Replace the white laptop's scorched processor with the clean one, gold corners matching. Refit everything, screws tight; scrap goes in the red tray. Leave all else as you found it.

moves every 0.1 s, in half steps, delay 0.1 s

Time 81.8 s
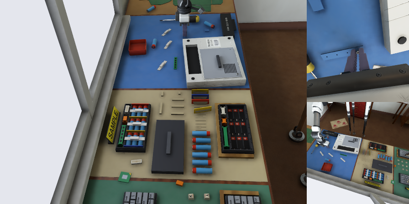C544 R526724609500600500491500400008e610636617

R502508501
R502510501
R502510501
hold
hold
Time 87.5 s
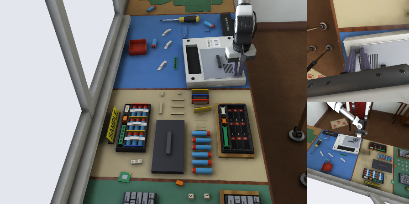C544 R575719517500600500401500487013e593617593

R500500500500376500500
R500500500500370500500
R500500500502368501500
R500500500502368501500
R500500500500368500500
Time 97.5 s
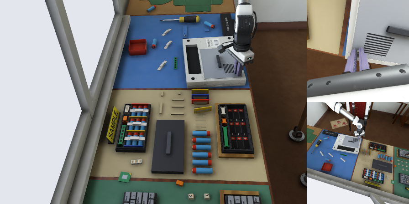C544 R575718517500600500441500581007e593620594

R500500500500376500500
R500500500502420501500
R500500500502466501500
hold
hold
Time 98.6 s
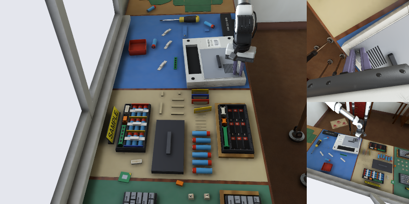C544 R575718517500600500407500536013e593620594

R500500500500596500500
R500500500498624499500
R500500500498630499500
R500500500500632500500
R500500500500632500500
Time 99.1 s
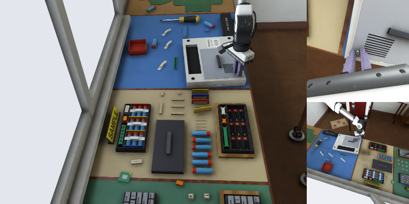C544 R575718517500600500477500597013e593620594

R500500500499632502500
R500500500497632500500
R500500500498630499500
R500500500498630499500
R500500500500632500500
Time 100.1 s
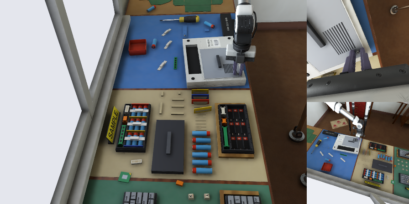C544 R575718517500600500590500457013e593619594

R500500500500632500500e500490494
R500500500500632500500
R500498500500632500500
R500500500500630500500
R500500500500630500500
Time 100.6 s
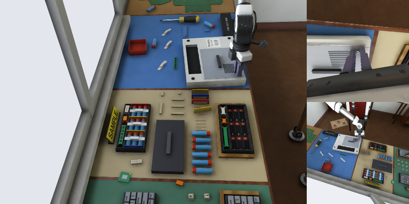C544 R575718517500600500500500400013e593618593

R500500500500632500500
R500500500498632499500
R500500500498632499500
R500500500500632500500
R500500500500624500500
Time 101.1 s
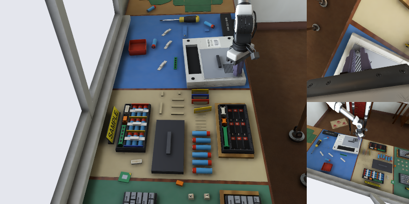C544 R575718517500600500410500457013e593617593

R500500500500580500500
R500500500500534500500
R500500500500506500500
hold
hold
R502500501500500500486
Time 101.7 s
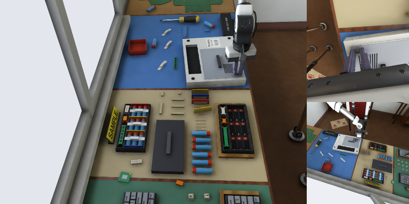C544 R575718517500600500400500492013e593617593

hold
hold
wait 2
R500500500
R500500500500472500500
R500500500500424500500
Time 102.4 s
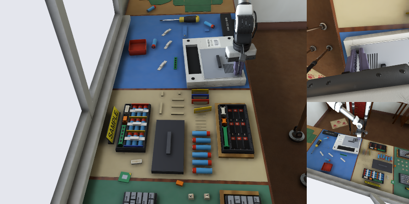C544 R575718517500600500400500491008e593617593

R500500500500386500500
R500500500500372500500
R500500500502370501500
R500500500502368501500
R500500500502368501500
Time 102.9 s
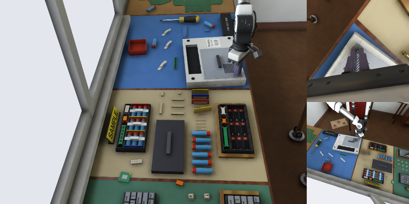C544 R575718517500600500452500412008e593617593

R500500500500368500500
R500500500500370500500
R500500500500370500500
R500500500502368501500
R500500500502368501500
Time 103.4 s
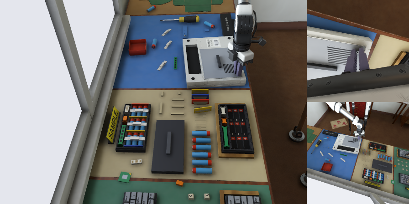C544 R575718517500600500558500419008e593618594

R500500500502368501500
R500500500502370501500
R500500500502368501500
R500500500500368500500
R499500502500368500500
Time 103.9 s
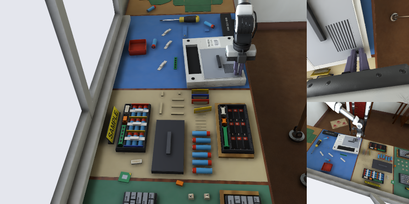C544 R575718517500600500598500518008e593619594

R499500502500370500500
R499500502502370501500
R500500500502368501500
R500500500502368501500
R500500500502368501500
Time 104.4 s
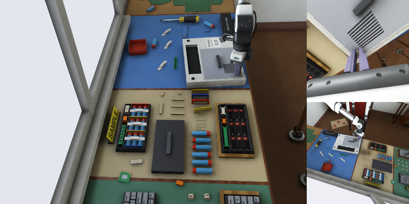C544 R575718517500600500526500596008e593620595

R499500502502368501500
R499500502502368501500
R500500500502370501500
R500500500502370501500
R500500500502396501500
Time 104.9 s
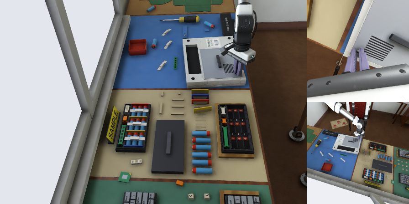C544 R575718517500600500424500566008e593620595

R500500500500442500500
hold
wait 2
R500500500500500500510
R500500500500500500505
hold
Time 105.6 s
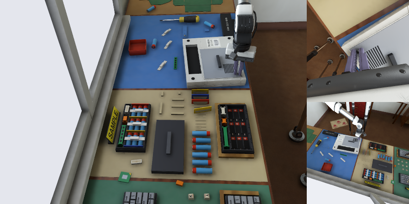C544 R575718517500600500406500534008e593620595

hold
hold
hold
R500500500500528500500
R500500500500576500500
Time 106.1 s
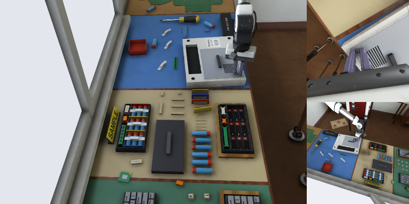C544 R575718517500600500406500535013e593620595

R500500500500614500500
R500500500500628500500
R500500500498630499500
R500500500498632499500
R500500500498632499500
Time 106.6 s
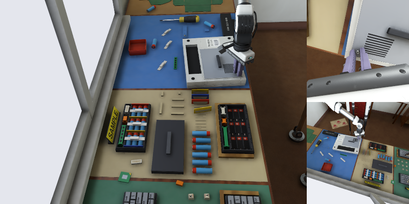C544 R575718517500600500477500597013e593620595

R500500500500632500500
R500500500500630500500
R500500500500630500500
R500500500498632499500
R500500500497632500500
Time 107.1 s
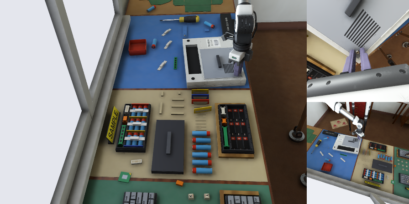C544 R575718517500600500578500563013e593619594

R500500500499632502500
R500500500500630500500
R500500500498632499500
R500500500498632499500
R500500500500632500500e498492493
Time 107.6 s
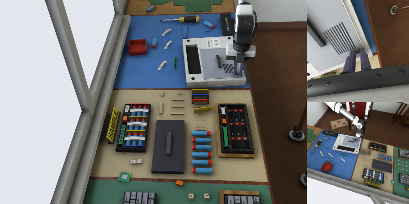C544 R575718517500600500590500457013e593619595

R500500500500630500500
R500500500500630500500
R500500500498632499500
R500500500498632499500
R500500500500632500500
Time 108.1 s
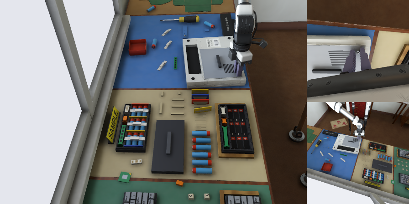C544 R575718517500600500500500400013e593618594

R500500500500630500500
R500500500500630500500e500490494
R500500500498632499500
R500500500498632499500
R500500500500604500500
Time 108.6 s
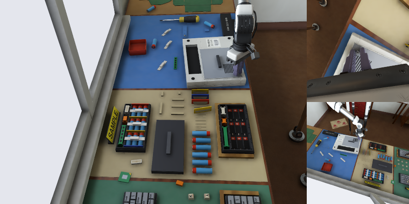C544 R575718517500600500410500457013e593616593

R500500500500556500500
R500500500500518500500
hold
hold
R500500500500498500487
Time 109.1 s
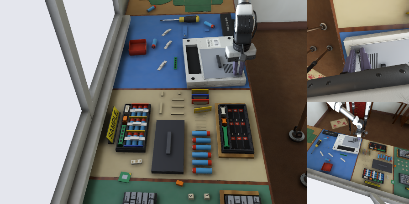C544 R575718517500600500400500492013e593616593

hold
R500500500500500500500
hold
hold
hold
R500500500500492500500
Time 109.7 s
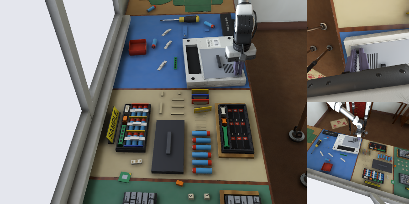C544 R575718517500600500400500492008e593616593

R500500500500450500500
R500500500500404500500
R500500500502376501500
R500500500502370501500
R500500500502368501500
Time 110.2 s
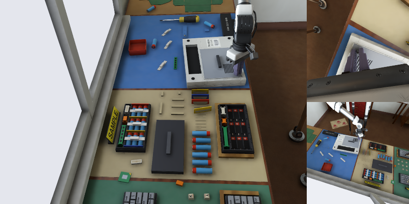C544 R575718517500600500433500425008e593617593

R500500500500368500500
R500500500500368500500
R500500500500368500500
R500500500502368501500
R500500500502370501500
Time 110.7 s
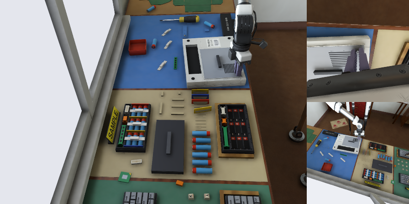C544 R575718517500600500539500408008e593618594

R500500500502370501500
R500500500500368500500
R500500500500368500500
R500500500502368501500
R500500500502370501500
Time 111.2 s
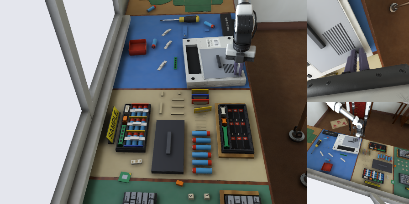C544 R575718517500600500600500495008e593619594

R499500502502368501500
R499500502500368500500
R499500502502368501500
R499500502502370501500
R500500500502370501500
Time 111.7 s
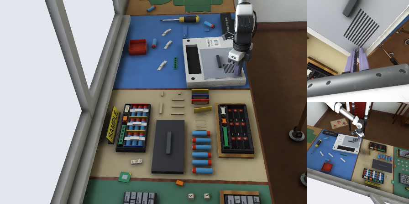C544 R575718517500600500547500588008e593619594

R500500500502368501500
R499500502502368501500
R499500502502368501500
R499500502502370501500
R500500500502368501500
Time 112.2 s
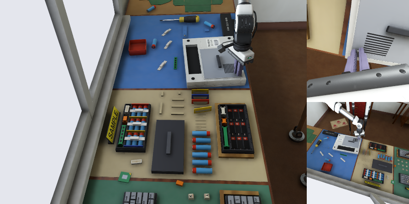C544 R575718517500600500441500581008e593620595

R500500500502376501500
R500500500502418501500
hold
hold
hold
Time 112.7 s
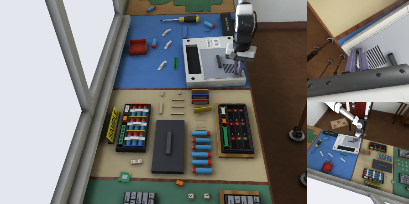C544 R575718517500600500406500535008e593620595

R500500500500500500510
R500500500500500500505
hold
hold
hold
hold
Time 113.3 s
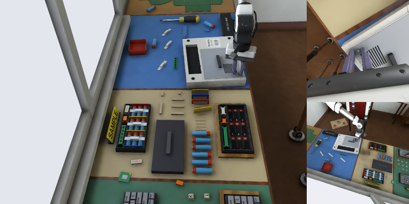C544 R575718517500600500406500535013e593620595

hold
hold
R500500500500526500500
R500500500500574500500
R500500500498614499500
R500500500498628499500
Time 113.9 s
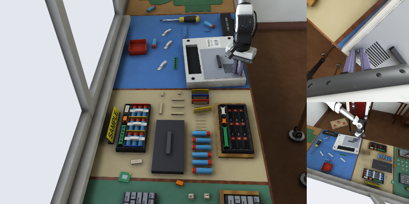C544 R575718517500600500429500570013e593620595

R500500500498630499500
R500500500500632500500
R500500500498632499500
R500500500498632499500
R500500500498632499500
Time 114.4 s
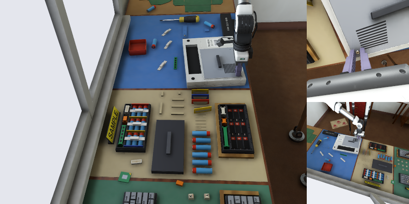C544 R575718517500600500532500595013e593620595

R500500500500632500500
R500500500500630500500
R500500500500630500500
R500500500498630499500
R500500500498632499500
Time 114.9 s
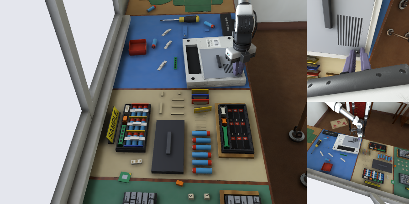C544 R575718517500600500599500512013e593619594

R500500500500632500500
R500500500500632500500
R500500500500630500500
R500500500500632500500
R500500500500632500500
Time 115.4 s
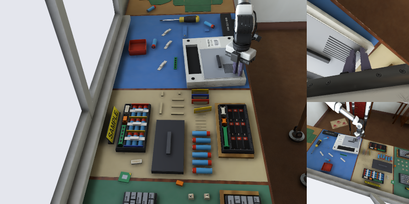C544 R575718517500600500553500415013e593619594

R500500500500632500500
R500500500500630500500e500488497
R500500500500630500500
R498500499499632502500
R500500500497632500500
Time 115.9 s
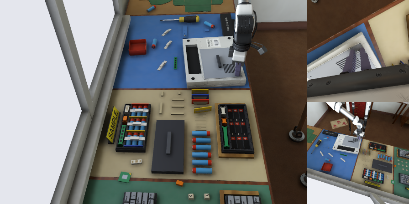C544 R575718517500600500447500415013e593617593

R500500500498632499500
R500500500498632499500
R500500500500604500500
R502500501500556500500
hold
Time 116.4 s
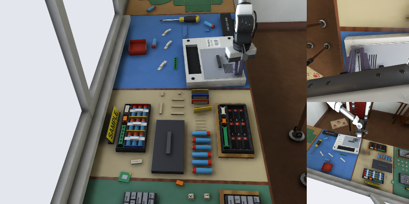C544 R575718517500600500400500491013e593616593

hold
hold
R500500500500500500487
hold
hold
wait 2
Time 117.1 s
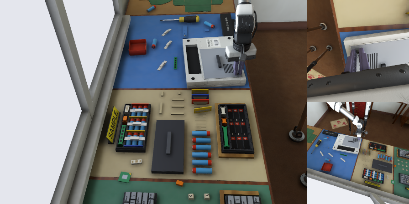C544 R575718517500600500400500492008e593616593

hold
R500500500500472500500
R500500500500426500500
R500500500500386500500
R500500500502372501500
